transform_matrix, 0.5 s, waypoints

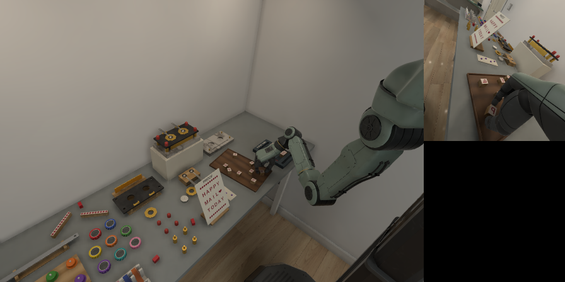R 498 -138 34, 0 0 -100, 53 85 0, 16, tips 19 32 149, 21 80 150, 8 52 89, -13 49 79. Base. Camera 3 678 931, 59 -52 -62, -62 -78 5
matrix: -0.851 0.525 0.000 0.498 0.525 0.851 -0.002 -0.138 -0.001 -0.002 -1.000 0.034; gripper: 0.016; thumb: 0.019 0.032 0.149; index: 0.021 0.080 0.150; middle: 0.008 0.052 0.089; ring: -0.013 0.049 0.079
base: 0.000 0.000 0.000

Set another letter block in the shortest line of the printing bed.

matrix: -0.851 0.525 0.000 0.498 0.525 0.851 -0.002 -0.138 -0.001 -0.002 -1.000 0.033; gripper: 0.000; thumb: 0.019 0.039 0.149; index: 0.021 0.074 0.150; middle: 0.008 0.053 0.089
